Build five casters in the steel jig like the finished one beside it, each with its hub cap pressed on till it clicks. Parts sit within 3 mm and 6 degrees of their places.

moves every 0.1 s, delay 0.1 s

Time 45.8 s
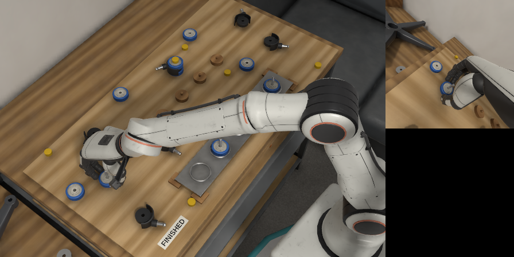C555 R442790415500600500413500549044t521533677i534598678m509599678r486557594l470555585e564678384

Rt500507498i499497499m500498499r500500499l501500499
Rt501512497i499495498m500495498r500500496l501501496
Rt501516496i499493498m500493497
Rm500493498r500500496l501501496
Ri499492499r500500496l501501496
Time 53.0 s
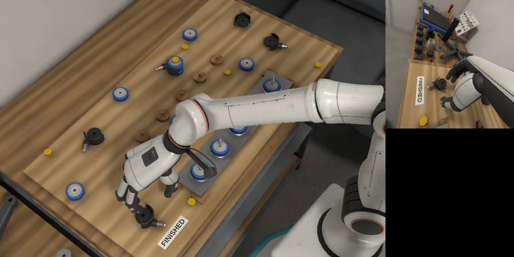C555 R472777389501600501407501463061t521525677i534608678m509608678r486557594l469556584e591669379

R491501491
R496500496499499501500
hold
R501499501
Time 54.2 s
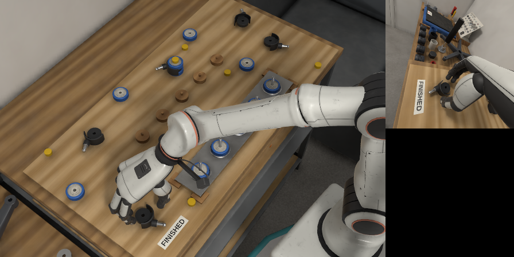C555 R470786387500600500407500462056t521528677i534605678m509606678r486557594l469556584e585670381

R501510500t500505500i500494500m500494500
R501506500t500504500i500494500m500494500
R501502500t500504500i500494500m500494500
Rt500505500i500493500m500494500
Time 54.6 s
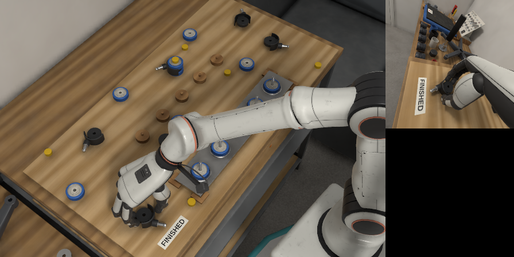C555 R470789387500600500407500462044t521533677i534597679m509598678r486557594l469556584e583671381

Rt500502499i499498499m500499499
Rt501508498i499496498m500497498r500500498l501500498
Rt501515497i499494498m500495498r500500496l501501496
Rt501516497i499493499m500493498r500500496
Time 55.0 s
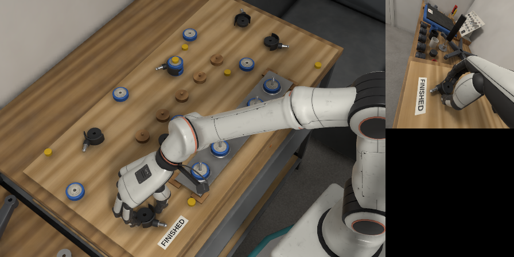C555 R470789387500600500407500462042t521534676i534596678m509597678r486557592l470556582e584671381

Rr500500496l501501496
Rt501515497i499492498m499492498r500500496l501501497
Rr500500496l501501497
R502495501500501500500r500501496l500501497
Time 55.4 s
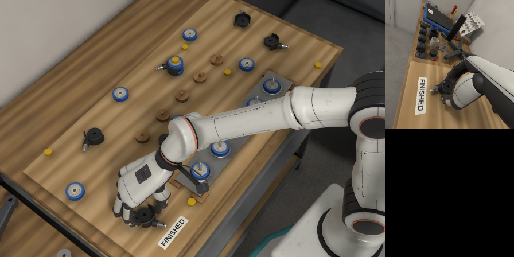C555 R470789387500600500407500462041t521534677i534596678m509597678r486557587l470558578e584671381

R503488502500502500500
R506477505500505501500r499501496l500501497
R510469510500510500500
R517471517500517500500m500493498r500501497l500501497
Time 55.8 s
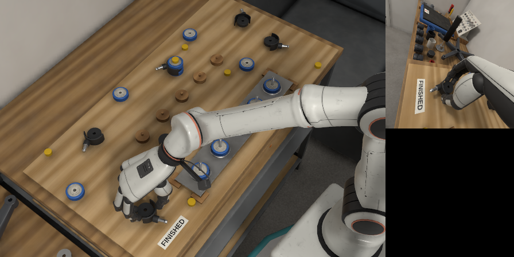C555 R472780389500600500405500470041t521534677i534596678m508597678r486558582l470559574e591669379

R523481523500523500500
R525489525500525500500r500502498
R524492525500525499500
R523492523501524499500
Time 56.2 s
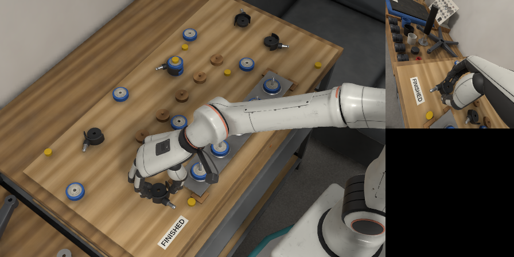C555 R482774399499600499400499507041t521534677i534596678m509597678r486560580l469559572e606668375

R522492523501523499500r499502499
R523492524501524499500
R524493525501525499500
R524492525501526499500
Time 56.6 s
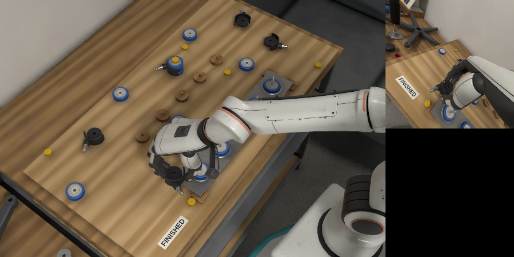C555 R492771409498600498409499542041t521534677i534596678m509597678r485561579l469560572e617669371

R526492527501527498500
R527494529502528498500
R528497530502530498500
R528498529501530499500
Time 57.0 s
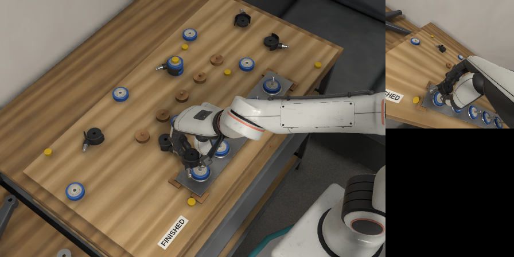C555 R503768421498600499436500576041t521534677i534596678m509597678r485561579l469560572e622670369

R528500529501529498500
R528500529501529498500
R527500529501530498500
R528500529501530498500
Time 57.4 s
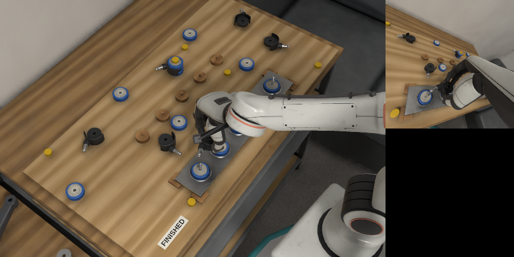C555 R517768435498600499481501598041t521534677i534596678m509597678r485561579l469560572e621670369

R528500528501530498500
R528500529501530498500t500515497
R528501529500530498500
R528500529500530498500
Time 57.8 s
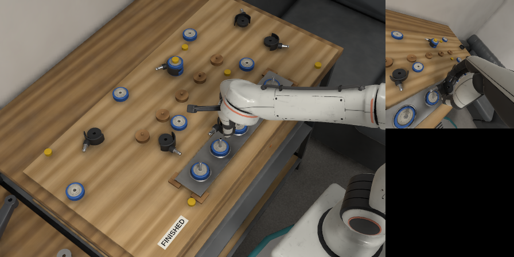C555 R527768446498600499520501598041t521534677i534596678m509597678r485561579l469560572e615669370

R528500529500530498500
R528500529500530498500
R528501529501530498500
R528501529501530499500
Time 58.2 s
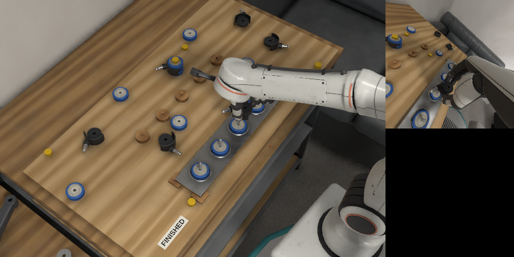C555 R540768459499600500561501579041t521534677i534596678m509597678r485561579l469560572e605668375

R528501529500530499500
R528500528500529498500
R528500528500529498500
R527500528500529499500
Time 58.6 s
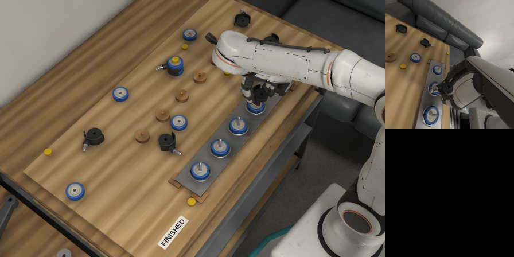C555 R553768473499600500592501539041t521534677i534596678m509597678r485561579l469560572e595669384

R527501528500529499500
R525501525500527499500
R521500521500522499500
R517500517500517499500
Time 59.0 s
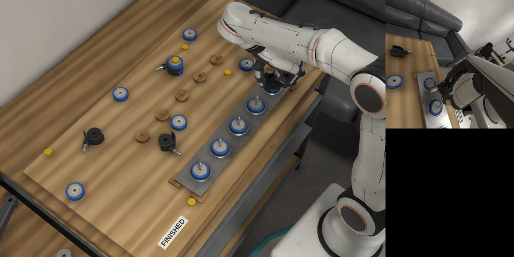C555 R563768484499600500600501503041t521534677i534596678m509597678r485561579l469560572e589672396

R512500512500512499500
R508500507500508500500
R504499503500504500500
hold
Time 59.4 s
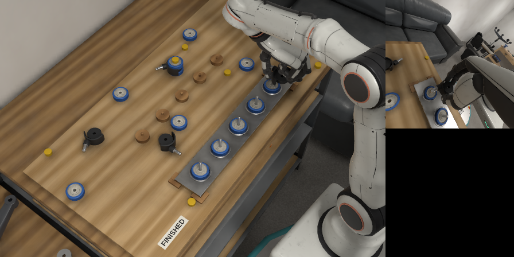C555 R566768487499600499600501492041t521534677i534596678m509597678r485561579l469560572e587674401

hold
hold
hold
hold
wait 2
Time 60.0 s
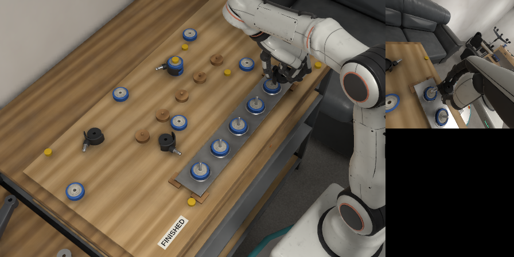C555 R566768487500600500600500492041t521534677i534596678m509597678r485561579l469560572e587674401

R499500502
R498501504
R496502507500498500500
R495503509
R494504509501498500500
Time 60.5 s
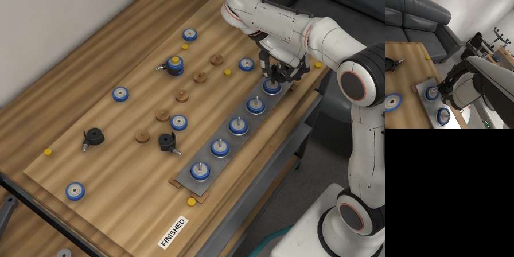C555 R565769489500600499600500494041t521534677i534596678m509597678r485561579l469560572e585675404

R495504509501498500500
R495504508501498500500
R496506508500498500500
R497508505
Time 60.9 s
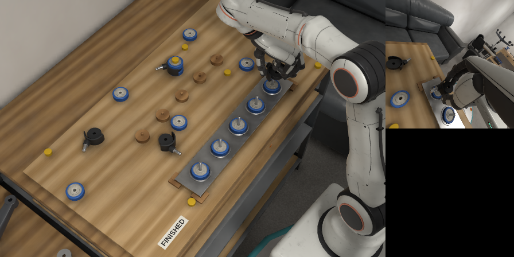C555 R562772494500600500600500497041t521534677i534596678m509597678r485561579l469560572e583677407

R499509502
R500508500
R501506500
R501504499
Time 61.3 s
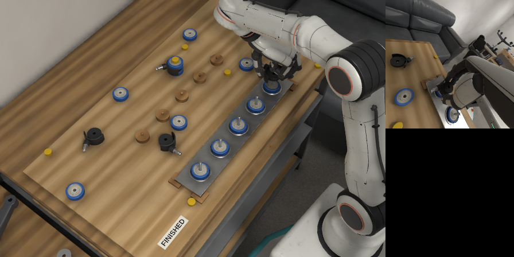C555 R561775494500600500600500497041t521534677i534596678m509597678r485561579l469560572e582677409

R501503499
hold
hold
hold
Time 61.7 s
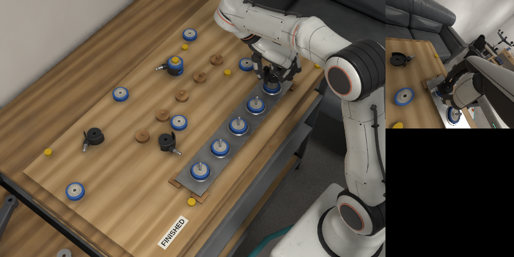C555 R561776494500600500600500497041t521534677i534596678m509597678r485561579l469560572e582678409

hold
R500501499
R500504499
R501509500
R501511500
R500511499
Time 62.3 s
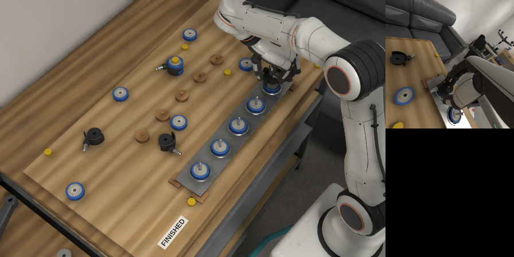C555 R561780494500600500600500497041t521534677i534596678m509597678r485561579l469560572e581678410

R500508499t500512498i499495499m500495498
R501505499t500504499i500498499m500498499
R501503499t500499500i500501500m500501500
Rt500499500i500501500m500501500
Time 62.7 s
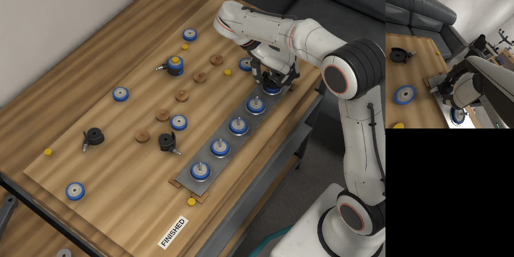C555 R561783494500600500600500497042t520533677i534596678m509598678r485561579l469560572e580679411

Rt500498500i500502500m500502500
Rt500498500i500502500m500503500
Rt500495500i500506500m500507500r500499502l500499502
Rt501493500i500509500m500511500
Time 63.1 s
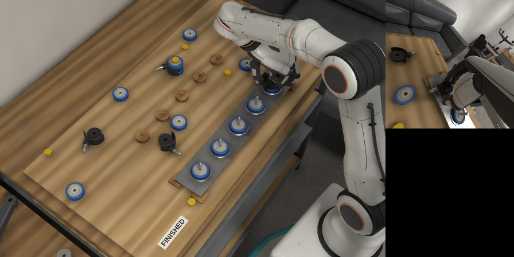C555 R561783494500600500600500497049t520530677i534600678m509601678r486561580l469559573e580679411

Ri500508500r500497508l501497507
Rm500503500r500498505l501498504
R501497500r501496506l501498507
R501491500r500498505l501499506
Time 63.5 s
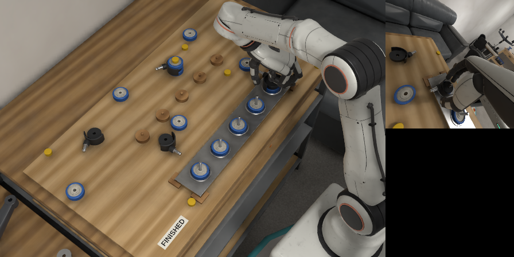C555 R561783494500600500600500497063t521525677i534608678m509609678r486558586l469556578e581679411

R501484502500499500500r500498504
R501476509500496500500r500500503
R503477523500492501500r500501502l500500501
R506489543500485500500r500501502
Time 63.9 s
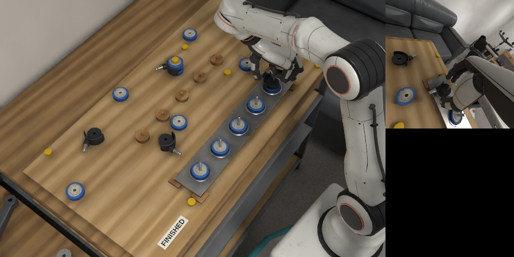C555 R562775498500600500600500501063t521524677i534608678m509609678r486556592l470555584e582678410

R507501557500480500500r500501502
R507505563501478500500
R507504561502478500500
R507503555502480500500
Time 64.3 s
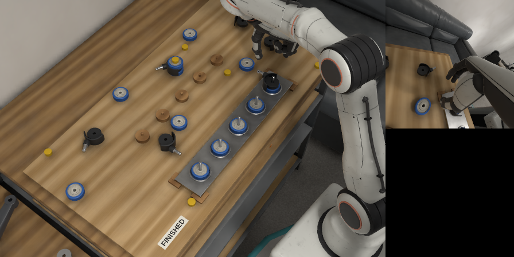C555 R564775522500600498595500531063t521524677i534608678m509609678r486557594l469555584e581684421

R506502550502483501500
R505503540502486501500
R504502529503489500500
R502501519503493500500
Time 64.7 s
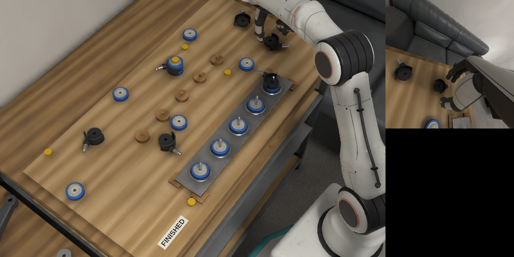C555 R567777544500600498584501554063t521524677i534608678m509609678r486557594l469555584e581690429

R501501510502497501500
hold
R500500500501499500500
hold
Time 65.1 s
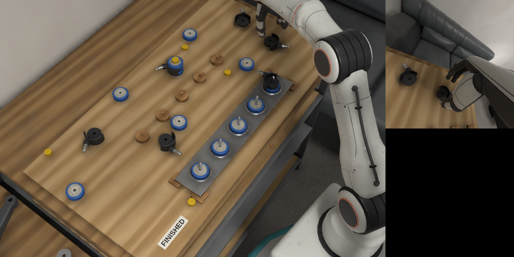C555 R567778547500600499582501557063t521524677i534608678m509609678r486557594l469555584e581690430

hold
hold
hold
R500499498
hold
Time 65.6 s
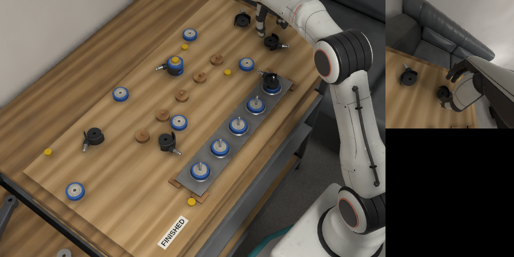C555 R567778546500600500582500557063t521524677i534608678m509609678r486557594l469555584e581690430

hold
hold
R501503498
R501508496500499500500
R501514496
